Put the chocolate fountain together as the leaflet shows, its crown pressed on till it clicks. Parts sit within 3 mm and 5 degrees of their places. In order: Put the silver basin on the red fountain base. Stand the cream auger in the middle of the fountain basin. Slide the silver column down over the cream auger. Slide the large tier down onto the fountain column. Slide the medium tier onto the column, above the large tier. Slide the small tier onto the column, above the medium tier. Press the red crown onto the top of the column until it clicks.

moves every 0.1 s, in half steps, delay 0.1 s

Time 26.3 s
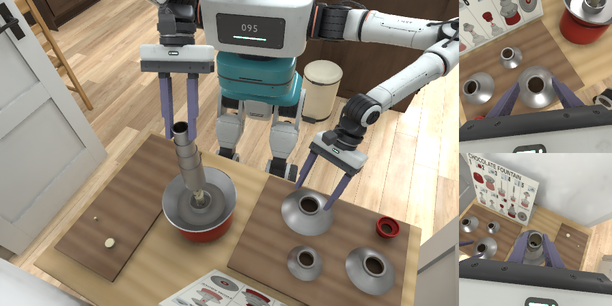C551 R470616352493584447401501514035e429569447 L547683355466588468431500572084e632607415

R501572502
R501570502
R500554500
R500538500
R499526503
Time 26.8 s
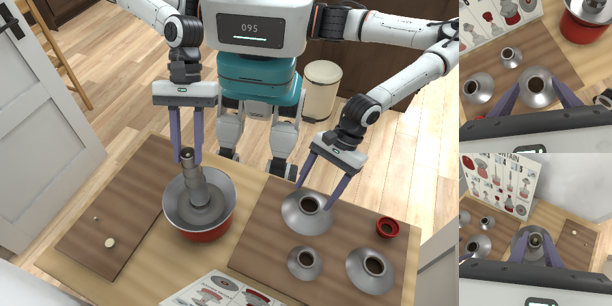C551 R470635352493584447401501514035e426573445 L547683355466588468431500572084e632607415

R498520501
R500518500
R501518502
hold
R500500500
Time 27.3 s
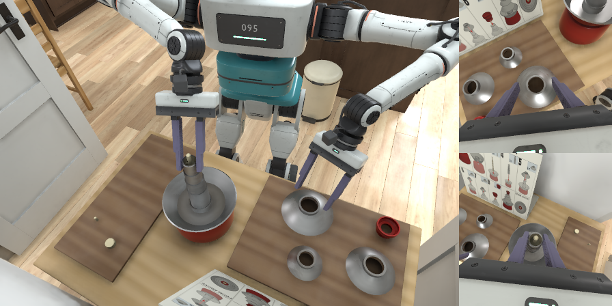C551 R470642352493584447401501514035e425575444 L547683355466588468431500572084e632607415

hold
hold
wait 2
R500502500500500500527
hold
hold
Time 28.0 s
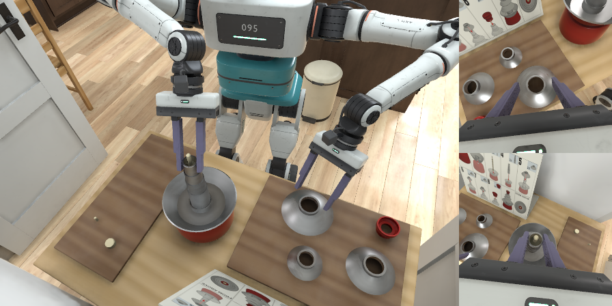C551 R470642352493584447401501514035e425576444 L547683355466588468431500572084e632607415

hold
hold
hold
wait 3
R500488522500496500500 L498520497
R497476547498490501500e472478537 L493538493
